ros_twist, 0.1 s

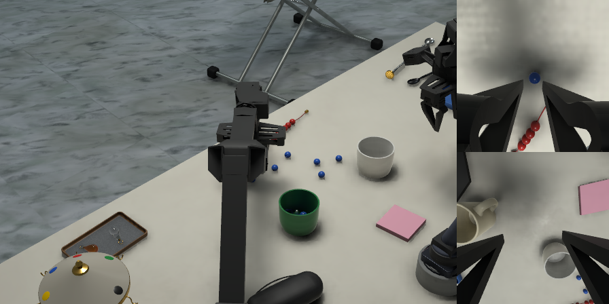R 193 -217 171, -4 1 -100, -4 100 1, 66. L 467 91 39, -2 0 -100, 75 67 -2, 22. Camera -512 868 1047, 64 -47 -61, -62 -79 -5

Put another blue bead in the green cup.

right_twist: {linear: {x: 0.000, y: 0.000, z: 0.000}, angular: {x: 0.00, y: 0.00, z: 0.00}}
right_gripper: {position: 0.066}
left_twist: {linear: {x: 0.003, y: -0.003, z: -0.003}, angular: {x: 0.00, y: 0.00, z: 0.00}}
left_gripper: {position: 0.022}
